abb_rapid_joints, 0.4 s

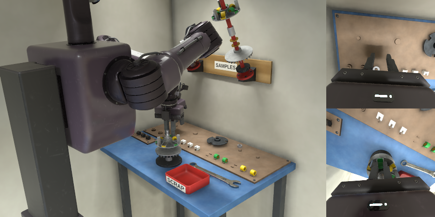R joints 106 -5 -119 83 -61 19 -24, 457 72 961, 0 0 -100, 39 -92 0, 14. L joints 96 23 -125 61 -53 13 -53, 663 213 924, 21 -3 -98, -12 -99 0, 34. Torso joints 791. Base. Camera -411 -786 1472, 66 68 -31, 70 -71 -5
T_ROB_R: MoveAbsJ [106.0,-5.5,-118.9,83.0,-61.4,18.9,-23.7], vmax, fine, tool0;
T_ROB_R: g_MoveTo 13.8;
T_ROB_L: MoveAbsJ [96.4,23.0,-124.8,61.2,-53.1,12.8,-53.0], vmax, fine, tool0;
T_ROB_L: g_MoveTo 34.0;
Set_torso [791.1];
Set_base [0.0,0.0,0.0];

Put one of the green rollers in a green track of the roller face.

T_ROB_R: MoveAbsJ [106.1,-5.6,-118.9,82.8,-61.4,19.1,-23.7], vmax, fine, tool0;
T_ROB_R: g_MoveTo 28.8;
Set_base [-0.1,0.1,0.0];
